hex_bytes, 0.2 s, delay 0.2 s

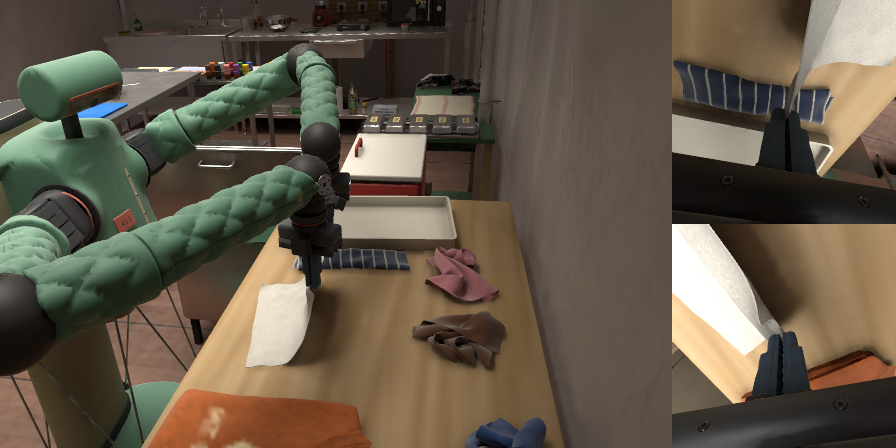R -69 572 883, 0 100 -1, 90 0 -43, 2. L -44 572 1137, 2 98 21, -100 0 9, 2. Base. Camera 746, -2 46 89, 100 4 0

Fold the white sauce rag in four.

85D8EA8BA800800800FFF8266FF8BE800800800F43800800800
